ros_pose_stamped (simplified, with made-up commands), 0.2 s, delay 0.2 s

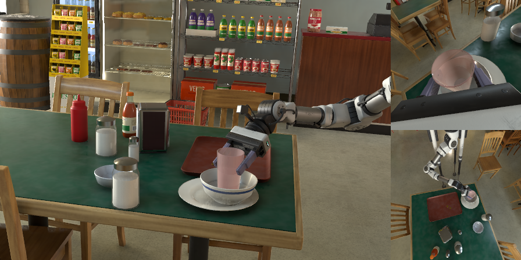R 722 116 796, 45 72 -53, 84 -54 0, 67. Camera 636 1314 1258, 14 -95 -29, -99 -16 5
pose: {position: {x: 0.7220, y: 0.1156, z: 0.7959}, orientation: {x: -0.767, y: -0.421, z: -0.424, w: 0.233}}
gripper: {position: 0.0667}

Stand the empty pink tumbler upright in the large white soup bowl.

pose: {position: {x: 0.7221, y: 0.1156, z: 0.7959}, orientation: {x: -0.767, y: -0.421, z: -0.424, w: 0.233}}
gripper: {position: 0.0917}
